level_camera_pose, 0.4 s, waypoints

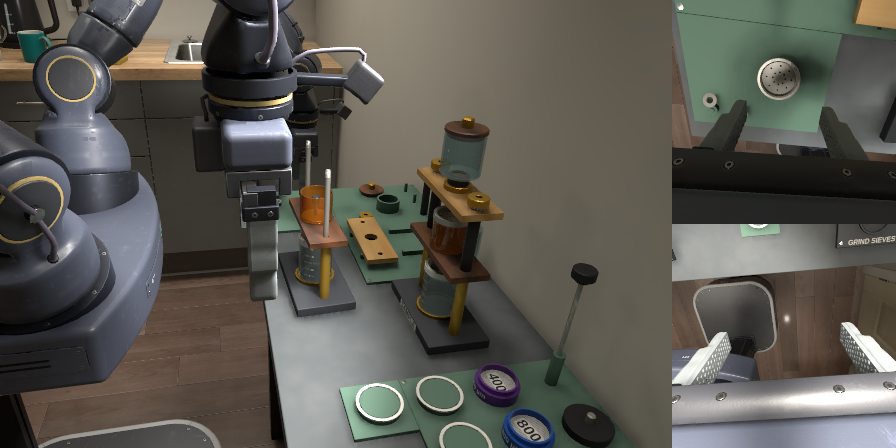R -60 231 386, 0 100 0, 22 0 -97, 110. L -56 423 973, 0 100 0, 24 0 -97, 72. Base. Camera 503, 2 47 88, 100 -4 0
R485558347500600500522500403110 L486606493500600500524500403072 B500500500

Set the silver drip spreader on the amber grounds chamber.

R485558346 L489609496500600500521500402072
